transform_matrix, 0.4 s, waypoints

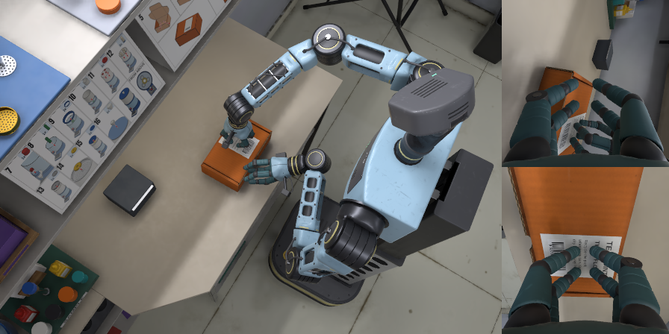R 488 -1 89, 0 0 -100, 100 3 0, 12, tips 18 -14 131, 19 14 130, -19 14 130, -19 -14 131. L 387 97 119, 76 47 -45, 38 24 90, 18, tips 19 17 131, 19 -17 131, -19 -17 131, -19 17 131. Base. Camera 225 529 1491, 12 -31 -94, -88 -48 5
right matrix: -0.027 1.000 0.001 0.488 1.000 0.027 0.001 -0.001 0.001 0.001 -1.000 0.089; gripper: 0.012; thumb: 0.018 -0.014 0.131; index: 0.019 0.014 0.130; middle: -0.019 0.014 0.130; ring: -0.019 -0.014 0.131
left matrix: -0.530 0.375 0.761 0.387 0.848 0.241 0.472 0.097 -0.007 0.895 -0.446 0.119; gripper: 0.018; thumb: 0.019 0.017 0.131; index: 0.019 -0.017 0.131; middle: -0.019 -0.017 0.131; ring: -0.019 0.017 0.131
base: 0.000 0.000 0.000

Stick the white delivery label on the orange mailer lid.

right matrix: -0.028 1.000 -0.004 0.481 1.000 0.028 0.001 -0.001 0.001 -0.004 -1.000 0.099; gripper: 0.013; index: 0.019 0.015 0.131; middle: -0.019 0.014 0.131
left matrix: -0.553 0.363 0.750 0.387 0.833 0.246 0.495 0.101 -0.005 0.899 -0.439 0.119; middle: -0.019 -0.016 0.130
